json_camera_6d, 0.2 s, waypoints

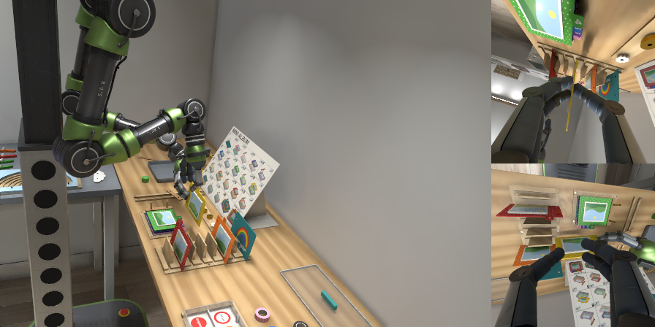R -177 62 1324, -21 78 59, -49 -60 63, 25, tips 0 -22 146, 12 20 147, -12 21 147. L -205 111 1487, 15 85 -50, 85 14 51, 0, tips 0 7 145, 12 -7 147, -12 -8 146. Base. Camera 1629, 12 -91 -39
{"right": {"position": [-0.177, 0.062, 1.324], "rotation": [-0.844, 0.159, -0.512, -0.494, -0.603, 0.627], "gripper": 0.025, "thumb": [0.000, -0.022, 0.146], "index": [0.012, 0.020, 0.147], "middle": [-0.012, 0.021, 0.147]}, "left": {"position": [-0.205, 0.111, 1.487], "rotation": [-0.502, 0.500, 0.705, 0.851, 0.142, 0.505], "gripper": 0.000, "thumb": [0.000, 0.007, 0.145], "index": [0.012, -0.007, 0.147], "middle": [-0.012, -0.008, 0.146]}, "base": [0.000, 0.000, 0.000]}

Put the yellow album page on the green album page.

{"right": {"position": [-0.177, 0.062, 1.324], "rotation": [-0.844, 0.158, -0.512, -0.493, -0.603, 0.627], "gripper": 0.025, "thumb": [0.000, -0.022, 0.146], "index": [0.012, 0.021, 0.147], "middle": [-0.012, 0.021, 0.147]}, "left": {"position": [-0.224, 0.090, 1.507], "rotation": [-0.601, 0.473, 0.644, 0.794, 0.263, 0.548], "gripper": 0.000, "thumb": [0.000, -0.003, 0.140], "index": [0.012, 0.001, 0.143], "middle": [-0.012, -0.001, 0.143]}, "base": [0.000, 0.000, 0.000]}
